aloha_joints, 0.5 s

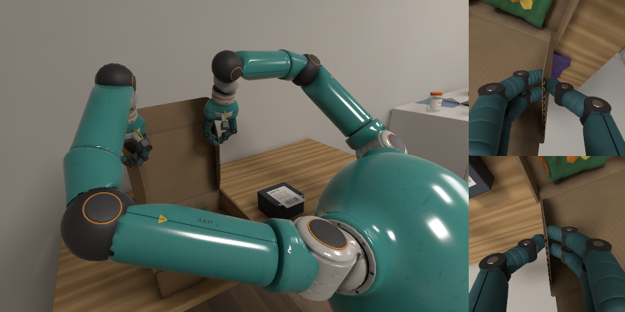R joints 165 38 -88 85 108 -102 29, 483 18 1104, 42 -19 -89, 63 77 13, 0, tips 0 -9 145, 12 6 146, -12 7 146. L joints 140 79 -68 88 -78 93 127, 590 235 1101, 41 -18 -89, 16 98 -13, 0, tips 0 7 145, 12 -9 145, -12 -8 146. Torso joints 323. Base. Camera -27 561 1362, 59 -71 -39, -79 -61 -9
[2.435, 1.381, -1.189, 1.543, -1.355, 1.630, 2.217, 0.00, 0.000, 0.007, 0.145, 0.012, -0.009, 0.145, -0.012, -0.008, 0.146, 2.888, 0.669, -1.534, 1.491, 1.881, -1.778, 0.508, 0.00, 0.000, -0.009, 0.145, 0.012, 0.006, 0.146, -0.012, 0.007, 0.146, 0.323, 0.000, 0.000, 0.000]

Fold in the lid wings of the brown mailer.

[2.443, 1.361, -1.192, 1.558, -1.359, 1.614, 2.484, 0.00, 0.000, -0.006, 0.139, 0.012, -0.004, 0.144, -0.012, 0.001, 0.141, 2.891, 0.630, -1.558, 1.432, 1.862, -1.763, 0.712, 0.00, 0.000, 0.003, 0.139, 0.012, 0.003, 0.144, -0.012, -0.004, 0.142, 0.323, 0.000, 0.000, 0.000]
